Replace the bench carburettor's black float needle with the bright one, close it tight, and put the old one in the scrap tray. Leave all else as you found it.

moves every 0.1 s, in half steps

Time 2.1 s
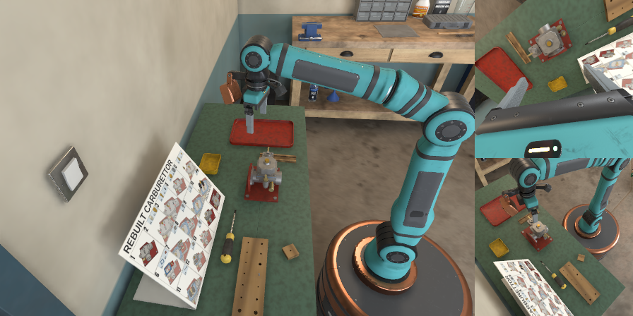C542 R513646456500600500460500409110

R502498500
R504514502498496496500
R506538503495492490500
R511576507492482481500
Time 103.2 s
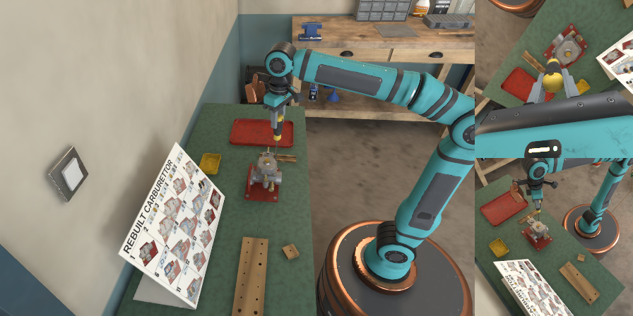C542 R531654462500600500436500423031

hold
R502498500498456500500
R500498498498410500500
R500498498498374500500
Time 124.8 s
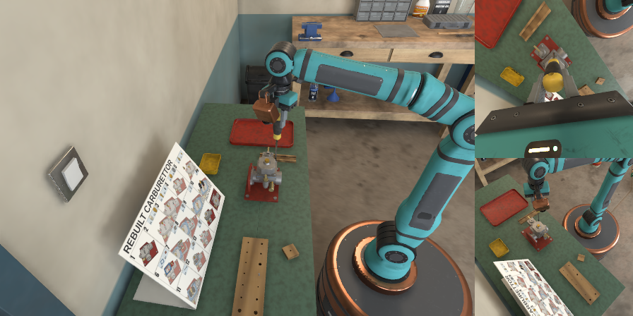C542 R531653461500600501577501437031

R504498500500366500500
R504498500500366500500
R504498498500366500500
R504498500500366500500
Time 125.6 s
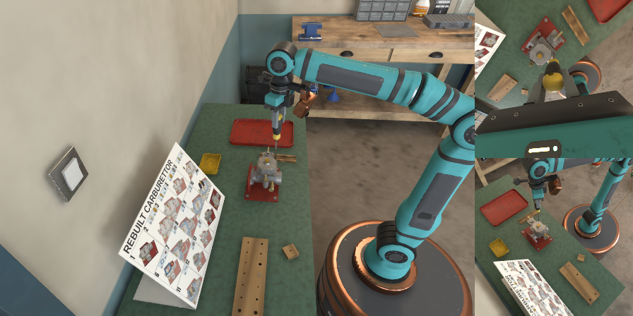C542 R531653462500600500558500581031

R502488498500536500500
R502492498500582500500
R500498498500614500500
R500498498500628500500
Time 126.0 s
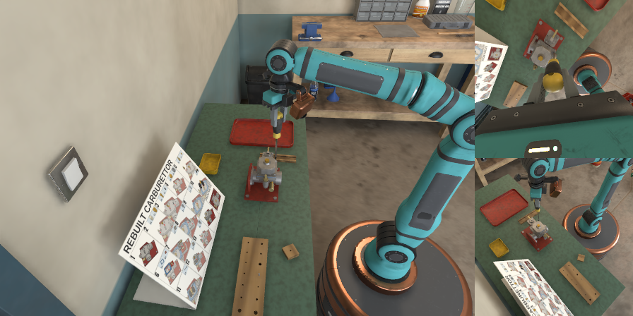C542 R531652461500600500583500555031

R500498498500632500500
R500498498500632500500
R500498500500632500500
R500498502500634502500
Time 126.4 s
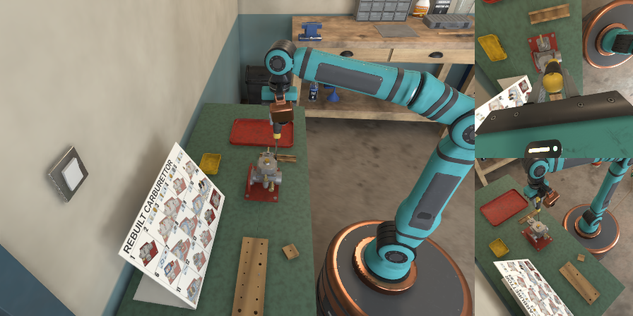C542 R531652461500600500598500479031

R500498502500634502500
R502498502500634502500
R502498500500634500500
R502496500500634500500
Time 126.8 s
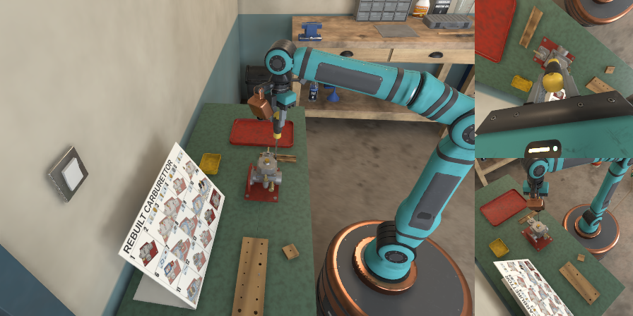C542 R531652462500600500552500415031

R500496500500634500500
R502496502500632500500
R502498502500630500500
R502498502502612500500
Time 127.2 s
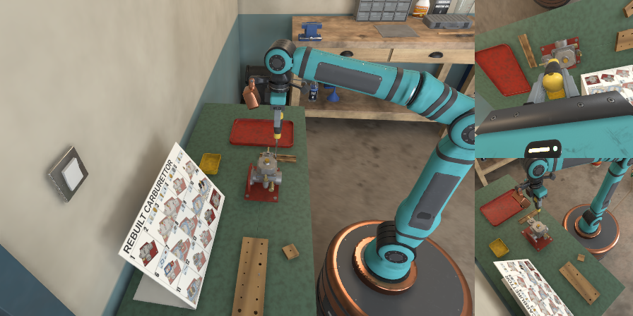C542 R531652462500600500484500401031

R502498500502590500500
R502502500502554500500
R502506500
hold
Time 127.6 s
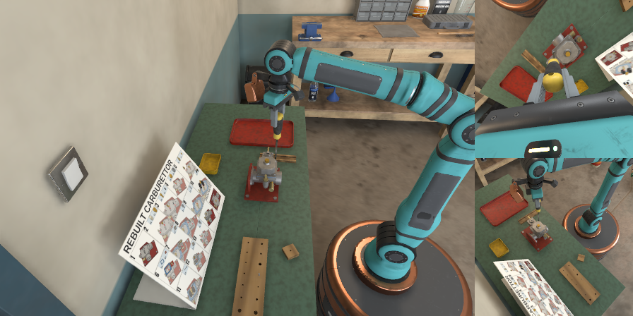C542 R531653462500600500438500422031

hold
hold
R502498498500458500500
R502498498500414500500
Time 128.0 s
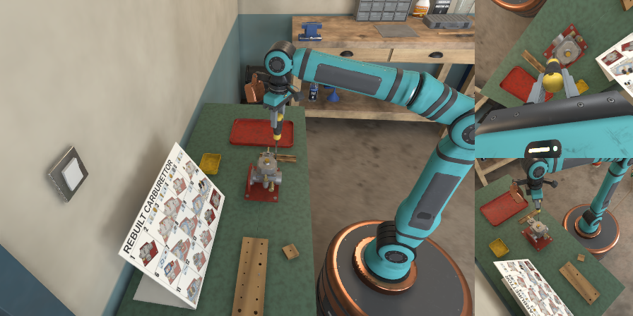C542 R531653462500600500441500419031

R502498498498380500500
R502498498498372500500
R502498498498370500500
R504498496500370500500
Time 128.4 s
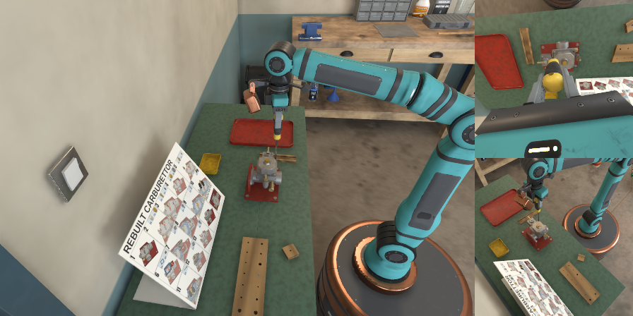C542 R530653462500600500512500401031

R504498498500370500500
R504498498498372500500
R504498498498372500500
R504498498500370500500
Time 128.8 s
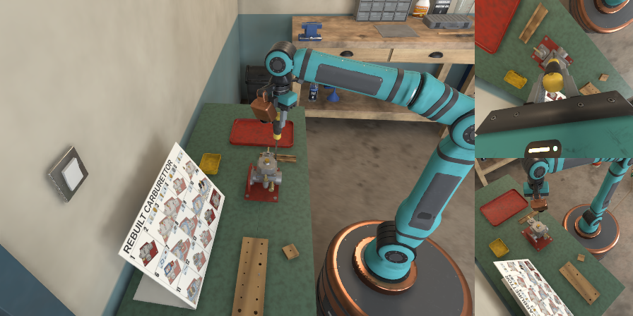C542 R531653461500600500578500438031

R504498498500370500500
R504498500500378500500
R502494500500414500500
R502488500500462500500
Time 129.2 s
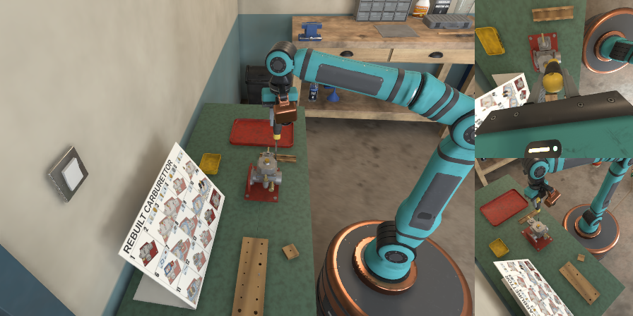C542 R531653461500600500600500505031

R502488498500526500500
R502492498500576500500
R500496500500610500500
R500498500500626500500
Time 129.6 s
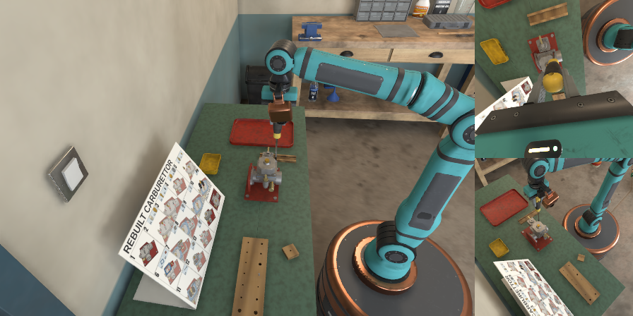C542 R531652461500600500599500483031

R500498502500630500500
R502498500500632500500
R502498502500632502500
R502496502500634502500
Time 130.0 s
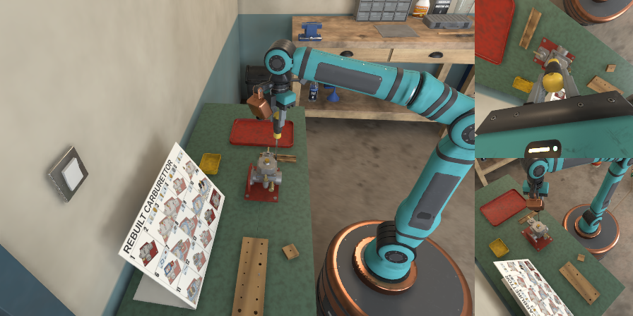C542 R531652461500600500549500413031

R502498502500634502500
R500498502500634500500
R502498502500634500500
R502496502500634500500
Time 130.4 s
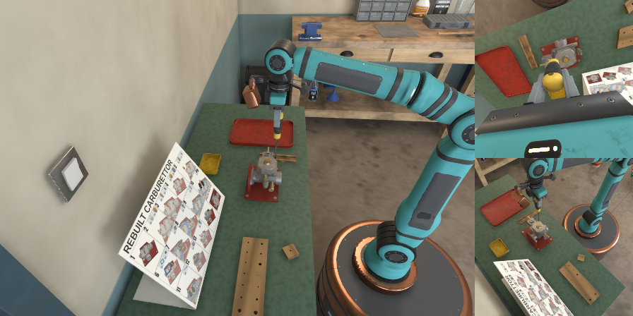C542 R530652462500600500471500404031

R504496500500634500500
R504498500500632500500
R504498500500632498500
R504498500502616498500
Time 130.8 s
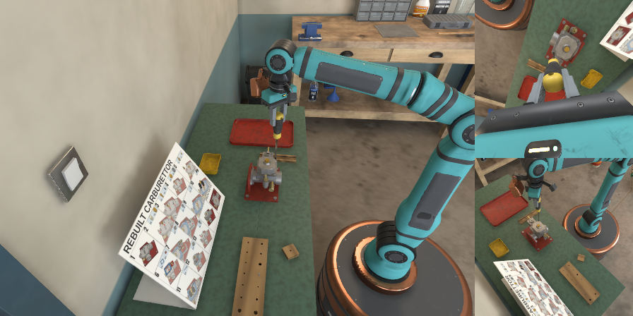C542 R531652462500600500411499455031

R504498500502596498500
R502500500500560500500
R502504500500530500500
R502506500
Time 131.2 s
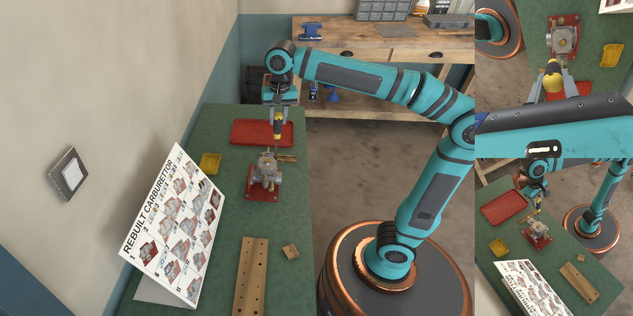C542 R531652462500600500400500498031

hold
hold
hold
R502498500500456500500
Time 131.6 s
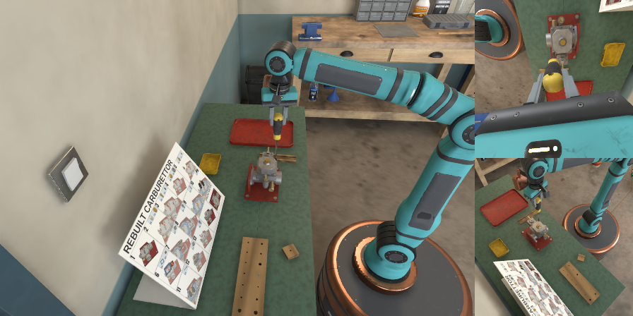C542 R531653462500600500400500498031

R500498498500410500500
R500498498500374500500
R500498498500366500500
R500498498498366500500
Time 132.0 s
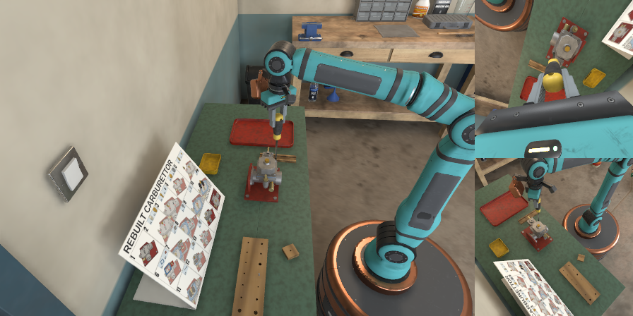C542 R531653462501600501414501449031

R502498498498366500500
R502498498498366500500
R502498498498364500500
R502498498498364500500
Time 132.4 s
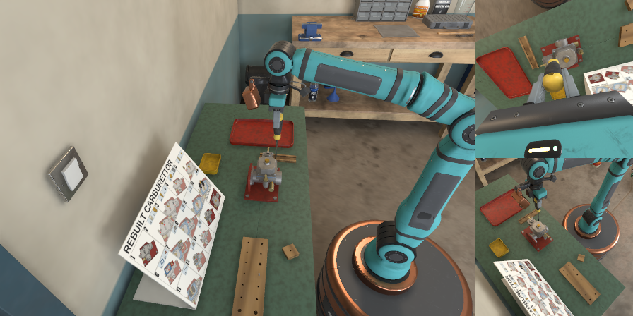C542 R531653462500600501478501402031

R502498498498364500500
R504498496498366500500
R504498498500374500500
R504498498500410500500
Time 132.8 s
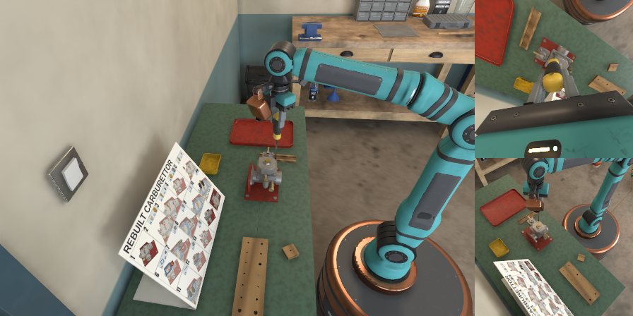C542 R531653461500600500564500423031

hold
hold
hold
hold
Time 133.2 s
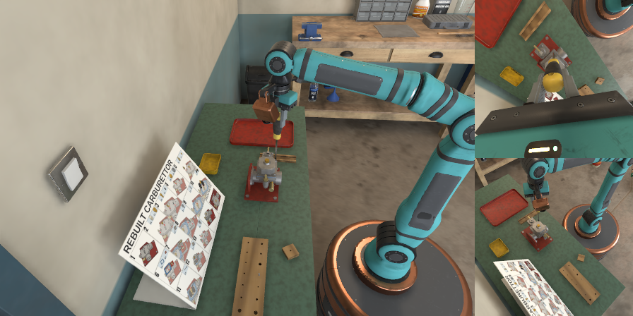C542 R531653461500600500578500437031

R502488498
R502474498500502500500
R502454500500516500500
R500442498500532500500
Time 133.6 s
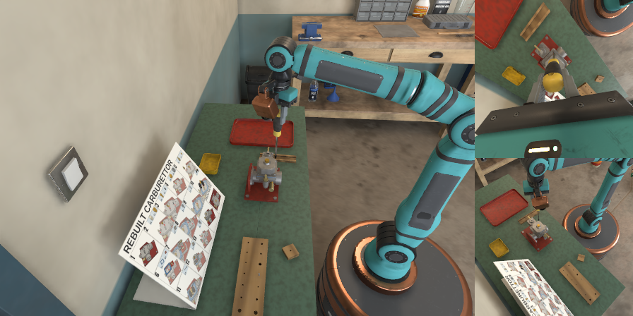C542 R531648461500600500575500433031

R491444493500546500500
R480456482500550500500
R469474469500550500500
R460486460500548500500
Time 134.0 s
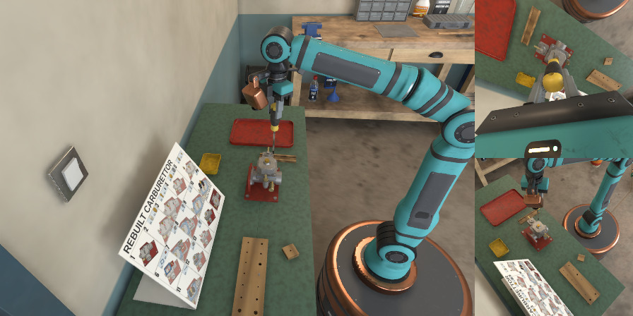C542 R527641458500600500552500414031

R453496455500548500500
R449498453500548500500
R451498453500550500500
R453500455500550502500
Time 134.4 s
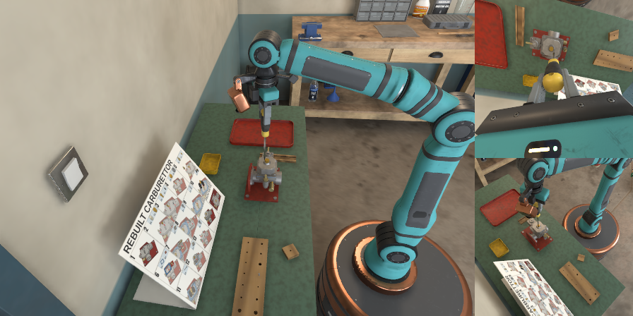C542 R518641450501600500524500403031

R462512464500550502500
R473526473500548502500
R486542485500548500500
R495552494500546500500
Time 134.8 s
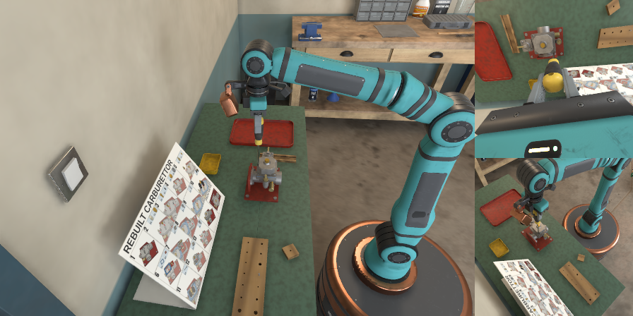C542 R513647446500600500495500400031

R500546498500532500500
R502530500
R502512500
hold
